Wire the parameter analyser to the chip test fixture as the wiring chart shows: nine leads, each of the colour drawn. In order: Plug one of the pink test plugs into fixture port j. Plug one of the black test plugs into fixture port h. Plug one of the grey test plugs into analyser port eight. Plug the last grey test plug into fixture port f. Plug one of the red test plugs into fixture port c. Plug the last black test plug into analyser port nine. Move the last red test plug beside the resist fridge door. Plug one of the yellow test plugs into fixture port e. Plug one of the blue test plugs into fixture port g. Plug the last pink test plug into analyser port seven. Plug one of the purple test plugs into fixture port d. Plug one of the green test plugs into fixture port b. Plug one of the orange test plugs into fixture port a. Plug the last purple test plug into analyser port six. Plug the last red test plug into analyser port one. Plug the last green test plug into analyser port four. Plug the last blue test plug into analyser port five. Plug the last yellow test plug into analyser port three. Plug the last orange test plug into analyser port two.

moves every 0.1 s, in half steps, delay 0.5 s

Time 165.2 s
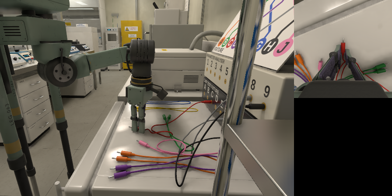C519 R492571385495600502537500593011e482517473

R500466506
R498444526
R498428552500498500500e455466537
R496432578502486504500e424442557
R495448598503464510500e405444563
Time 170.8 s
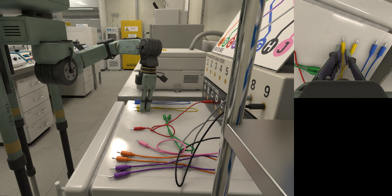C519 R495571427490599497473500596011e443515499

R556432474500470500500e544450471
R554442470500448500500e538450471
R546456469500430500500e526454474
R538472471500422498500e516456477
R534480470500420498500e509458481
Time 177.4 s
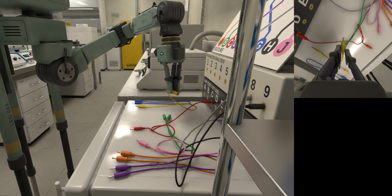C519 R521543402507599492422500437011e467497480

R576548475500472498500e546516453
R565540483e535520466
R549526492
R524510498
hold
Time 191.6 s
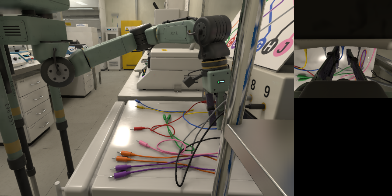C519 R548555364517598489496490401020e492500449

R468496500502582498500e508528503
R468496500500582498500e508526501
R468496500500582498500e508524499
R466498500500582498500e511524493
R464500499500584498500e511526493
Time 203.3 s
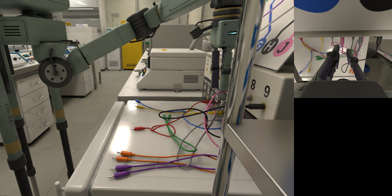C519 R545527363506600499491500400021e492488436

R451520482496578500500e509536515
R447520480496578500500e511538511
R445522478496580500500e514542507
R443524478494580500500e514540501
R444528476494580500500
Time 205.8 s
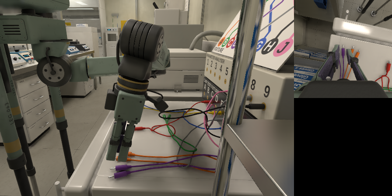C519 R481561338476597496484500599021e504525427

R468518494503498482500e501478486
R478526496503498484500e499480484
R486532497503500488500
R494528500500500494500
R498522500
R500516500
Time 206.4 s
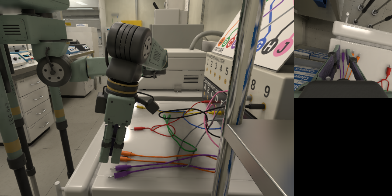C519 R477562337479598496484500599016e504525425

R500512500500500500511
R500506496
R501502492
hold
R502502496500500500490
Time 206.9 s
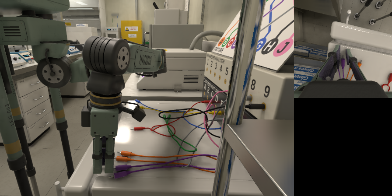C519 R473569336489599498483500598016e504523423

R500500502
R501500508
R509502511
R522502508
R528502504
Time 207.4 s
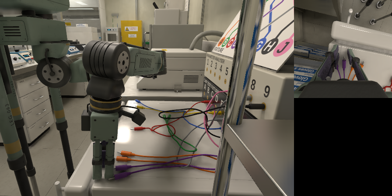C519 R473571336490599498483500598026e504524422

R526502504
R526502506
R526502504e499498512
R524502504e499494508
R522502504
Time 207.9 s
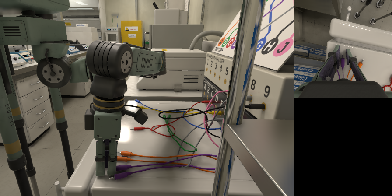C519 R475571337490599498483500598016e504525425

R518502503
R518502503
R516502503
R514502503
R512502503
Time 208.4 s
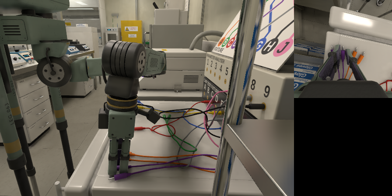C519 R482571338490599498483500598016e504525427

R510502501
R506502500
hold
R502502500500500500485
hold
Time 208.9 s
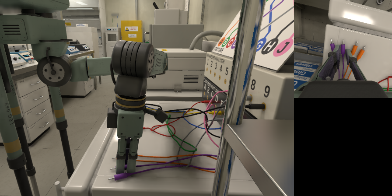C519 R486571339490599498483500598016e504525428

hold
hold
hold
hold
hold
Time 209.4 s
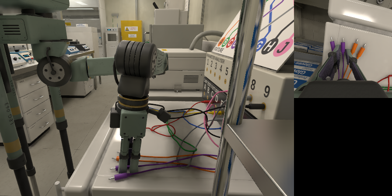C519 R487571339490599498483500599014e504525429

hold
hold
hold
R500498500
R500480502
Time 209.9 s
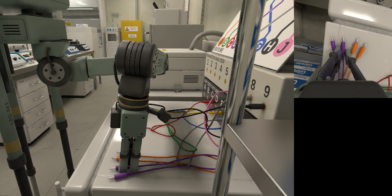C519 R487571339490599498483500599011e504525429

R504454506500498500500
R509424517500494500500e493450514
R516406527500486500500e484416529
R523400536500466500500e475408542
R529404542500448500500e472426548
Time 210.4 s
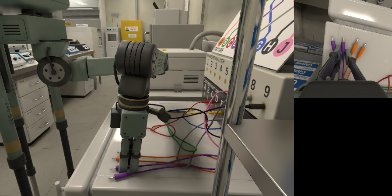C519 R487571339490599498483500599011e504525429

R531418544500436502500e472448548
R531432544500430502500e468450550
R529446544502426502500
R531452544502424500500
R533460546500424500500e471476544
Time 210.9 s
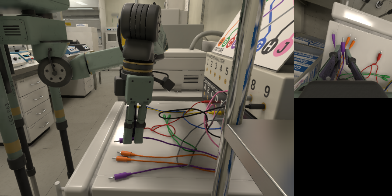C519 R491551344490599496470501596011e501510435

R535466549500424500500e469476546
R536474551500424500500e463472545
R536480551500424500500e459468543
R538488553500422500500
R538492553500422500500e469486536
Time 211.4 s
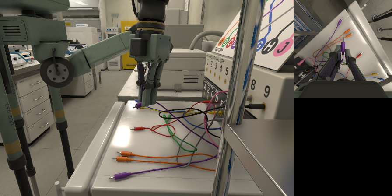C519 R497535355493599492424500565011e492498448

R542502555502422500500e478500532
R542508553502424500500e488516529
R542516553500424500500e484510527
R542522551500422500500e474494526
R541528549500422500500e482502523
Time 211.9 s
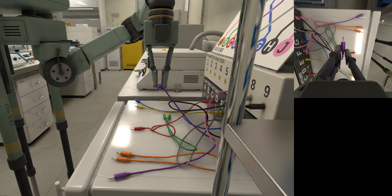C519 R508527369501599489400500494011e483491459

R543534547500424498500e495520520
R547544549500426498500
R550554552502428500500
R560566555502438500500
R566574551500452498500e503522510
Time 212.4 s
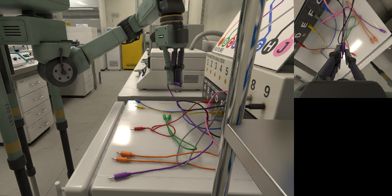C519 R519530383507599492428499431011e477492467

R569576543500472498500e508526507
R566566533500488498500
R553546518
R540528507
R522512502
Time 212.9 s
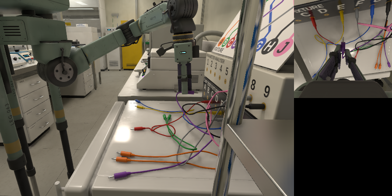C519 R530540395510599498479500402011e476496471

hold
R500500498
hold
hold
hold
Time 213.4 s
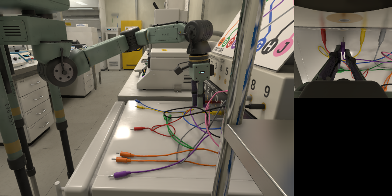C519 R546557404511599500497500400011e480503471

hold
hold
hold
hold
R506500500
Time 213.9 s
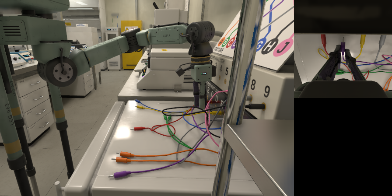C519 R547558403511599500497500400011e480504471

R512498501
R516500499
R516500499
R514500499500500496500
R516500499499500490500
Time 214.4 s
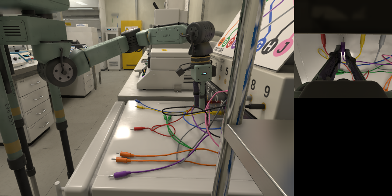C519 R547558403511599500497500400011e480504471

R516500499499500488500
R516498499499500488500
R518498499
R520498499
hold
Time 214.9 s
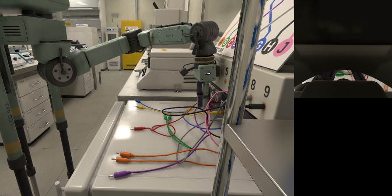C519 R551558403512599500497500400011e482504469

hold
R504500500
R498500500500500498500e494492504
R496498502
hold
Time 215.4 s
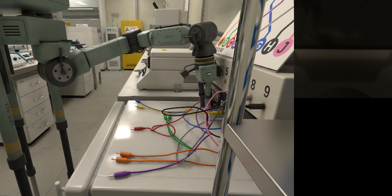C519 R553558403516599500497500400011e482505470

hold
R498498500500500500510
hold
hold
hold
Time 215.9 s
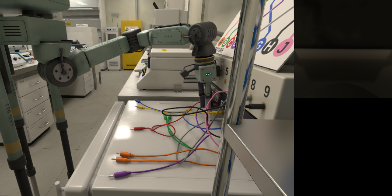C519 R553558403517599500497500400011e481504470

hold
hold
R488494501
R468482502
R450470504500486500500
R439462506500462500500
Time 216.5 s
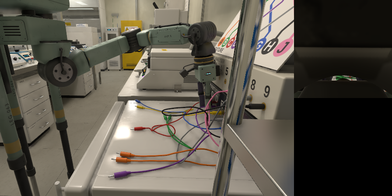C519 R553557403517599500497500400021e481504470

R437466507500440498500e477478514
R443476510500426496500e481480509
R449488514502418496500
R451496514502416498500e494490500
R451506512502416498500
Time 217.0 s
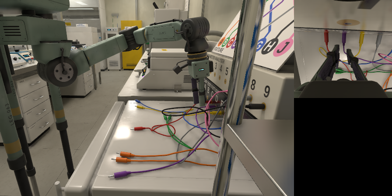C519 R545553404518598501504500400021e478502472

R455516515502418498500
R459526515504422498500
R461538513504430500500
R469546512504446500500
R479544507502472500500
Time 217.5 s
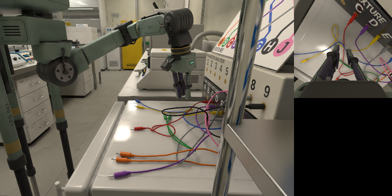C519 R531549407516598513566499425021e473496475

R490532503500490500500
R496516502
R500504500
hold
hold
